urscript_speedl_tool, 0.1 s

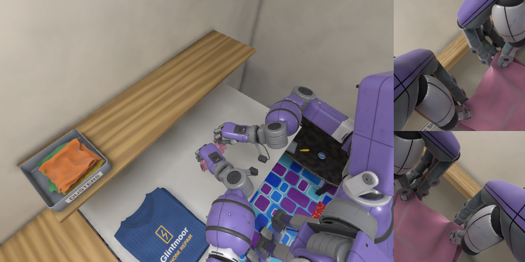R 92 704 422, -35 91 21, -86 -41 31, 0, tips 19 45 121, 22 61 126, 3 57 126, -12 51 121. L 34 704 353, -27 91 31, 43 40 -81, 0, tips 17 -34 123, 21 -49 125, 4 -47 125, -12 -47 122. Base. Camera 1826, 0 83 56, 100 0 0

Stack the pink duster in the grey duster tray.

speedl(in_tool([0.049, 0.115, -0.150, -0.21, -0.04, 0.00]), a=5) # right
rq_move(255) # right
set_thumb([0.000, 0.000, 0.000]) # right
set_index([0.000, 0.000, 0.000]) # right
set_middle([0.000, 0.000, 0.000]) # right
set_ring([0.000, 0.000, 0.000]) # right
speedl(in_tool([-0.091, -0.068, -0.161, 0.22, -0.07, 0.01]), a=5) # left
rq_move(255) # left
set_thumb([0.000, 0.000, 0.000]) # left
set_index([0.000, 0.000, 0.000]) # left
set_middle([0.000, 0.000, 0.000]) # left
set_ring([0.000, 0.000, 0.000]) # left
set_base([0.000, 0.000, 0.00])
